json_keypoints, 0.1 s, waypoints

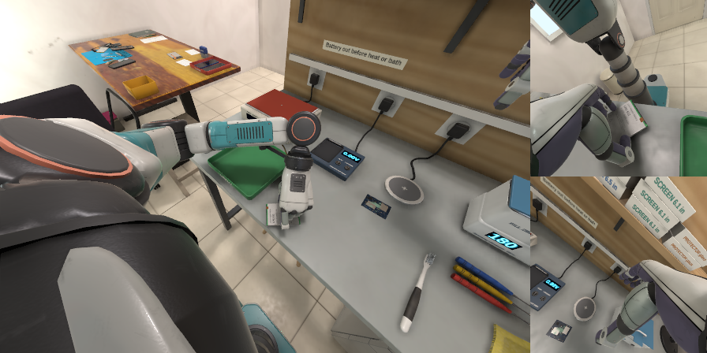R 557 -19 327, 0 0 -100, 100 0 0, 93, tips 15 -10 122, 21 103 119, 4 105 123, -13 105 119, -28 101 98. L 301 174 18, -9 10 -99, 72 70 1, 27, tips 16 -14 110, 15 -81 110, 7 -33 71, -7 -29 64, -17 -31 58. Camera 115 53 444, 45 44 -78, 70 -72 0
{"right": {"points": [556.9, -18.6, 447.0, 500.3, -18.6, 327.0, 613.4, -18.7, 326.9], "thumb": [14.8, -9.7, 122.0], "index": [21.3, 103.4, 119.1], "middle": [3.9, 105.1, 122.9], "ring": [-12.6, 105.4, 119.5], "little": [-28.4, 101.5, 98.4]}, "left": {"points": [312.4, 161.9, 136.3, 318.3, 190.8, 17.7, 284.5, 158.0, 17.3], "thumb": [15.6, -14.4, 109.6], "index": [15.2, -80.6, 109.9], "middle": [6.7, -32.6, 70.9], "ring": [-7.4, -28.7, 64.4], "little": [-17.1, -30.6, 57.5]}}

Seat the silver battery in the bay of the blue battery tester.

{"right": {"points": [557.1, -19.6, 446.9, 500.6, -19.7, 326.9, 613.7, -19.7, 326.9]}, "left": {"points": [315.0, 164.1, 143.9, 312.5, 188.0, 25.2, 292.1, 161.8, 25.0], "thumb": [16.3, -26.2, 107.4], "index": [16.7, -68.5, 107.5], "middle": [6.7, -32.5, 70.7], "ring": [-7.7, -28.9, 63.1], "little": [-16.4, -30.8, 58.7]}}
